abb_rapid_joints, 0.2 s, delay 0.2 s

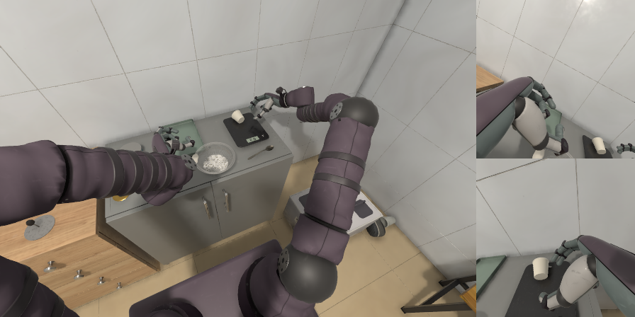R joints 37 42 2 80 -119 -42 124, 728 -409 95, 18 72 -67, 97 -24 0, 66, tips 15 2 140, 24 83 141, 6 84 141, -9 32 69, -22 32 62. L joints -39 22 -1 131 39 -52 31, 570 -55 223, 60 -70 -38, -79 -59 -16, 18, tips 15 -17 122, 16 -65 122, 6 -35 80, -9 -32 70, -22 -31 63. Torso joints 452. Camera 43 -32 691, 58 -25 -77, -39 -92 0
T_ROB_R: MoveAbsJ [37.0,42.1,2.5,79.6,-119.0,-41.6,123.8], vmax, fine, tool0;
T_ROB_R: g_MoveTo 66.0;
T_ROB_R: Set_thumb [15.4,2.3,139.9];
T_ROB_R: Set_index [24.0,83.1,140.6];
T_ROB_R: Set_middle [6.1,83.6,140.7];
T_ROB_R: Set_ring [-8.9,32.4,69.5];
T_ROB_R: Set_little [-22.4,32.0,62.1];
T_ROB_L: MoveAbsJ [-39.2,21.8,-1.1,131.0,39.1,-51.9,31.3], vmax, fine, tool0;
T_ROB_L: g_MoveTo 18.1;
T_ROB_L: Set_thumb [15.3,-16.9,121.6];
T_ROB_L: Set_index [15.5,-64.9,122.2];
T_ROB_L: Set_middle [6.4,-35.1,79.8];
T_ROB_L: Set_ring [-8.9,-32.1,70.3];
T_ROB_L: Set_little [-22.3,-31.4,62.6];
Set_torso [451.9];

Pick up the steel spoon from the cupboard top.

T_ROB_R: MoveAbsJ [37.3,42.8,2.6,79.7,-118.4,-41.4,122.9], vmax, fine, tool0;
T_ROB_R: g_MoveTo 66.7;
T_ROB_R: Set_thumb [15.4,0.7,139.8];
T_ROB_R: Set_index [23.9,82.2,140.5];
T_ROB_R: Set_middle [6.1,82.6,140.4];
T_ROB_R: Set_ring [-8.9,32.4,69.7];
T_ROB_R: Set_little [-22.3,32.0,62.4];
T_ROB_L: MoveAbsJ [-47.0,29.7,-3.6,116.4,62.2,-38.6,-0.5], vmax, fine, tool0;
T_ROB_L: g_MoveTo 15.2;
T_ROB_L: Set_thumb [15.3,-19.6,121.9];
T_ROB_L: Set_index [15.9,-62.5,122.8];
T_ROB_L: Set_middle [6.4,-35.1,79.7];
T_ROB_L: Set_ring [-8.9,-32.1,69.7];
T_ROB_L: Set_little [-21.8,-31.4,62.2];
